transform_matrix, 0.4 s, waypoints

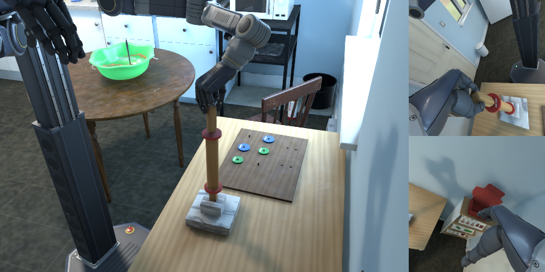R 487 -342 718, 0 0 -100, 100 0 0, 96, tips 15 -12 123, 21 106 124, 4 106 125, -13 107 122, -28 104 102. L 549 44 420, 0 0 -100, 64 77 0, 12, tips 15 -27 124, 15 -63 126, 6 -45 63, -10 -42 56, -22 -42 51. Base. Camera 1034 -708 933, -46 69 -56, 84 54 -4
right matrix: 0.000 1.000 -0.003 0.487 1.000 0.000 0.002 -0.342 0.002 -0.003 -1.000 0.718; gripper: 0.096; thumb: 0.015 -0.012 0.123; index: 0.021 0.106 0.124; middle: 0.004 0.106 0.125; ring: -0.013 0.107 0.122; little: -0.028 0.104 0.102
left matrix: -0.768 0.640 -0.004 0.549 0.640 0.768 -0.003 0.044 0.001 -0.005 -1.000 0.420; gripper: 0.012; thumb: 0.015 -0.027 0.124; index: 0.015 -0.063 0.126; middle: 0.006 -0.045 0.063; ring: -0.010 -0.042 0.056; little: -0.022 -0.042 0.051
base: 0.000 0.000 0.000

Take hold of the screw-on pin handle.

right matrix: 0.000 1.000 -0.003 0.486 1.000 0.000 0.002 -0.340 0.002 -0.003 -1.000 0.719
left matrix: -1.000 0.028 0.004 0.550 0.028 1.000 0.002 0.045 -0.004 0.002 -1.000 0.419; gripper: 0.023; thumb: 0.015 -0.019 0.124; index: 0.015 -0.074 0.126; middle: 0.006 -0.043 0.066; ring: -0.010 -0.042 0.059; little: -0.022 -0.041 0.054
